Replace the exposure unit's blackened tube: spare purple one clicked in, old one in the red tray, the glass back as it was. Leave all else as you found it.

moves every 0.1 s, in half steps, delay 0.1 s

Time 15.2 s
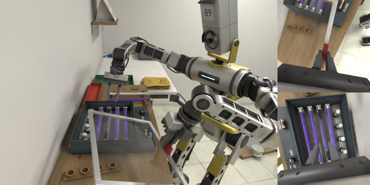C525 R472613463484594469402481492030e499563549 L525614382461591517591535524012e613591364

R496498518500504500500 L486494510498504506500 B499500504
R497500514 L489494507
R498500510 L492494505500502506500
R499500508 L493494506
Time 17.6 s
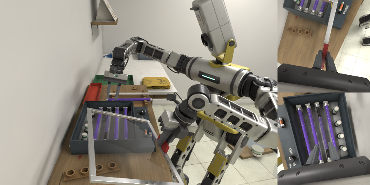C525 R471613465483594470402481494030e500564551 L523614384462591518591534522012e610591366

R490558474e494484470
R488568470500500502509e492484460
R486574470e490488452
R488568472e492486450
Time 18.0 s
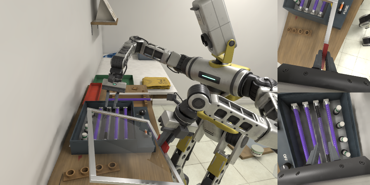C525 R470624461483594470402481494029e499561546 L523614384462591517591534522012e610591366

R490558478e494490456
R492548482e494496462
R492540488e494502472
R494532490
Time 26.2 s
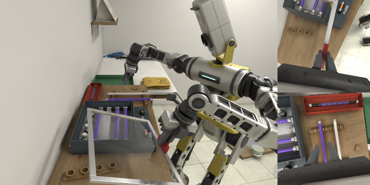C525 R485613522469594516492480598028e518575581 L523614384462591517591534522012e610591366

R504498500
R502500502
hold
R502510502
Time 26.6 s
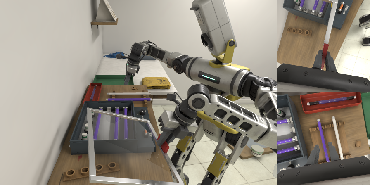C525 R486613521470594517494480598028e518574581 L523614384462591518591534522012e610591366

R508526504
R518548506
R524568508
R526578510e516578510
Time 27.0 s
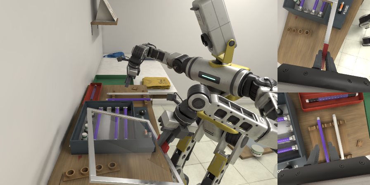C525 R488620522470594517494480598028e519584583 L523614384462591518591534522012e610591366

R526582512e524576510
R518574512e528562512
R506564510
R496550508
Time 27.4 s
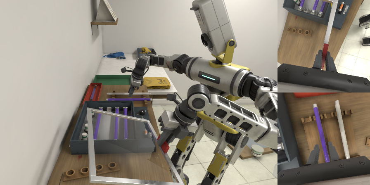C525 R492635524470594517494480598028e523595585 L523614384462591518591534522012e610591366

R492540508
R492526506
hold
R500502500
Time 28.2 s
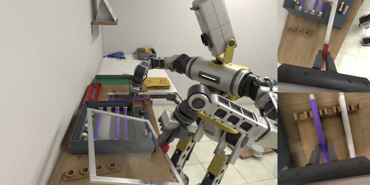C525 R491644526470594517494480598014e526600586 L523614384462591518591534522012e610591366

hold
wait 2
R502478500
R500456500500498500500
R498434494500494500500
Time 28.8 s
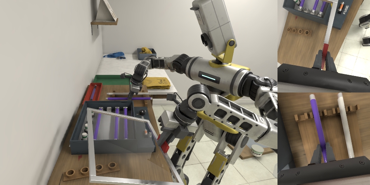C525 R491641526470594517494480598014e526600586 L523614384462591518591534522012e610591366

R494424482500488500500
R484434456500474500500
R475456434500458500500
R471478422500450500500e466366462
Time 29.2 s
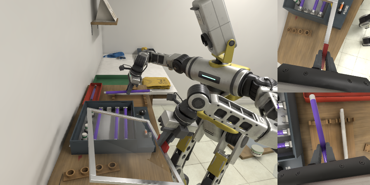C525 R488628519468594513480480596014e520588583 L523614384462591517591534522012e610591366

R471490416498448500500
R471496414498446500500
R471496416498446500500
R471496416498446500500
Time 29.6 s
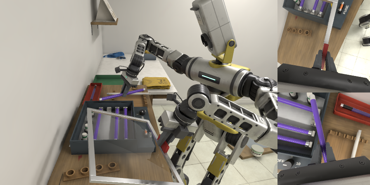C525 R482625502466594501446480582014e513563573 L523614384462591517591534522012e610591366

R471496414498446500500
R471496414498448500500
R473496416498448500500
R473496416498446500500
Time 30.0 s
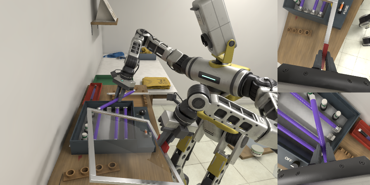C525 R476624484468594488419480556014e508553560 L523614384462591517591534522012e610591366

R473496418498446502500e474500444
R473496418498448502500e474506444
R473498420498448500500e474510442
R475508424500450500500e475518440
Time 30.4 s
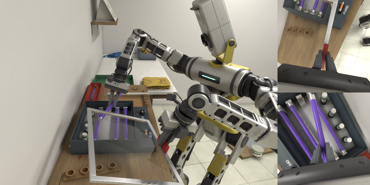C525 R469623464477594475403481516014e502552545 L523614384462591517591534522012e610591366

R479518432500456500500
R486528456500472500500
R494532482498486502500
R498522498
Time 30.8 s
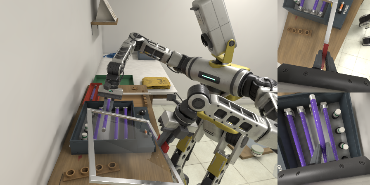C525 R466629454483594470402481494014e498556536 L523614384462591518591534522012e610591365

hold
hold
hold
R502514500
R502530498
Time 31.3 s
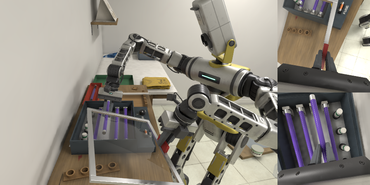C525 R466630454483594470402480494014e498557536 L523614384462591518591534522012e610591366

R502538498
R500534500
R500528500
R500526502
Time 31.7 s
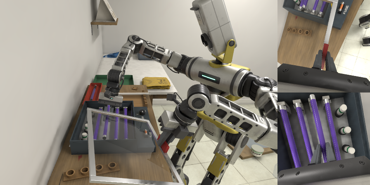C525 R466638453483594470402480494014e497559533 L523614384462591518591534522012e610591366

R500518500
R500512500
R500512500
R500512502
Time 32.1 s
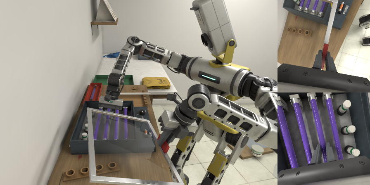C525 R466641453483594470402480494014e496560533 L523614384462591518591534522012e610591366

R500514502
R500518502
hold
R500520502
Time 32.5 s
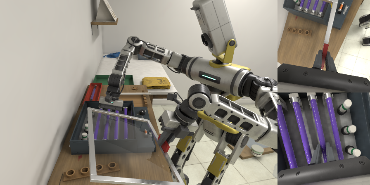C525 R466641453482594470402479494014e496560532 L524614384462591517591534522012e610591366

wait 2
R500506502
R500496502
R500492502
hold
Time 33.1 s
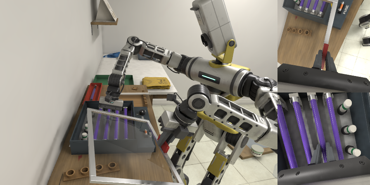C525 R466641453483594470402480494014e496560533 L523614384462591518591534522012e610591365

hold
R498494500500500500516
hold
hold
hold
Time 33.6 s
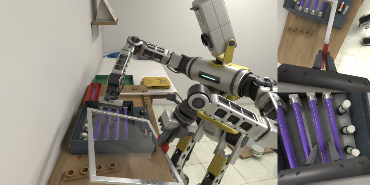C525 R466641453482594470402480494030e496560533 L523614384462591518591534522012e610591366

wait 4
R502500500
hold
hold
hold
R504480506 L494494516498502504500
R508458514e508488528 L486494536498502502500
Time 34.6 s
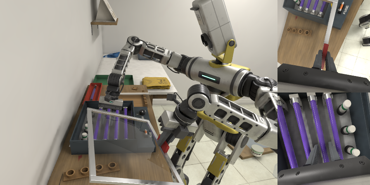C525 R466640454483594470402480494030e497559533 L523614385462591517592534522012e610591366

R512436522e512482538 L477496560498504502500
R516424530 L473498574500506500500
R522420546 L467500590500508498500
R525428564502500500505 L463498598498508498500
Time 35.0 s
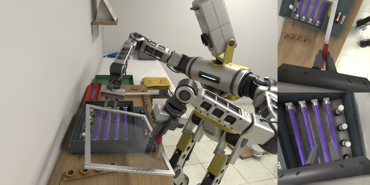C525 R470624460482594470402480494030e500555544 L517615400468593519594529519012e599590370

R529446584502500502500 L461498604498508498500
R531462598502500502503 L463498604500508498500
R533472606502500502500e541548608 L463500604500508498500
R535476608502500502504e545570606 L461498604498508498500
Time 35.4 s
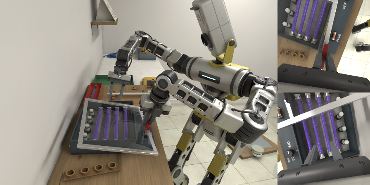C525 R476615480481594471403478494038e508558565 L509615422475595521597522514012e583588380

R535478610502502504500e549590596 L461500602498508498500
R535478608504502504504 L463500602500508498500
R535478608 L463498600500506498500
R533478608504500502500 L463500594500506500500
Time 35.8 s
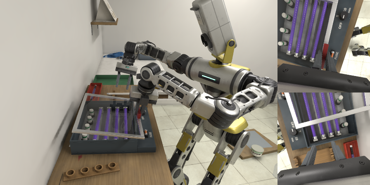C525 R483610500478593472403476494046e516574580 L503616442482596521598516509012e573586392

R531480602e542618524 L469512576500506500500
R529482590504500502504e536586510 L480522552500504502500
R521486568e530552510 L488528526500500502500
R514490548e522526508 L494530508
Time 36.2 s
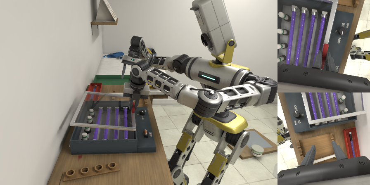C525 R489606520477593472404474494050e525599585 L497620456488597522599512505012e564584407

R508496526e512508506 L496530500500500504500
L498526498
L500520500500500504500
L502512504502500504500
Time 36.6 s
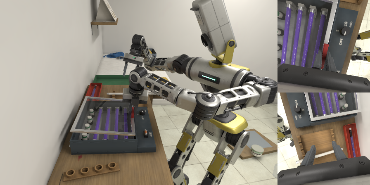C525 R490605524477593473404474494050e528602586 L497627457489597522599510505012e564588409

L504506504504500502500
L504504504506500500500
L502504502504502498500
L502502502502502496500
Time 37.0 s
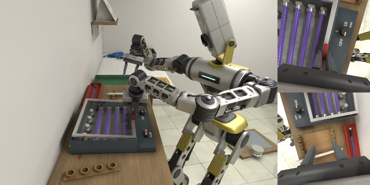C525 R490605524477594473404474494050e528602586 L497630457492596525600507506012e564590409

L502500500500502496500
L502500500500502496500
hold
L502500500
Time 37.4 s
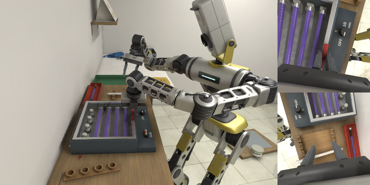C525 R490605524477594473404474494050e528602586 L497630457498596526600501506012e563590411

hold
hold
L502504500500500496522
hold
hold
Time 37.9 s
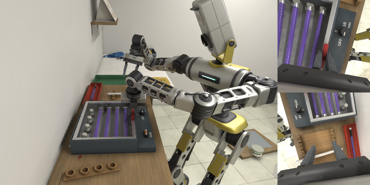C525 R490605524477594473404474494050e528602586 L498630457500596526600499507033e562589413

hold
L500494496
L500476490
L502450482500500502500
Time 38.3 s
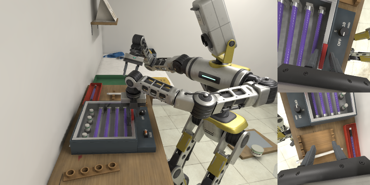C525 R490605524477594473404474494050e528602586 L498629457499596526600499506034e562588412

L508432470500500504500
L520430452498500508506
L535440432496500514500
L547450418494500518511
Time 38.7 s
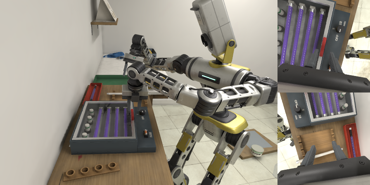C525 R490605524477594473404474494050e528602586 L500616449494597525600504506040e567583402

L553456410494500520500
L553462412494498520504
L549466418494498520500
L541472434496500516500e558508442
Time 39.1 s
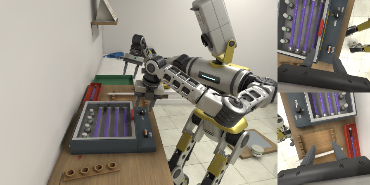C525 R490605524477594473404474494050e528602586 L511607431479596521598520507049e581582383

L528480452496500512500e542508462
L516490472
L506496488
L502500498500500500500
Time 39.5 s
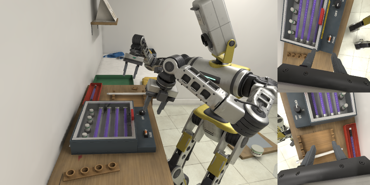C525 R490605524477594473404474494050e528602586 L517603422472594518596528506049e587583378

hold
hold
hold
hold
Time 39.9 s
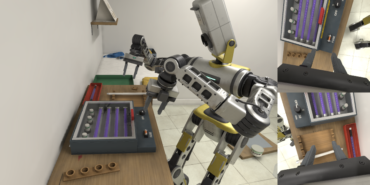C525 R490605524477594473404474494050e528602586 L517603422472594518596528506049e587583377

hold
hold
hold
hold
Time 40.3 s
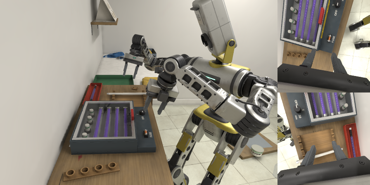C525 R490605524477594473404474494050e528602586 L517603422472594518596528506049e587583377

hold
hold
hold
hold
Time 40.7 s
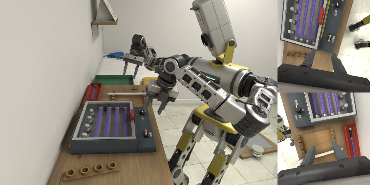C525 R490605524477594473404474494050e528602586 L517603422472594518596528506049e587583377

done
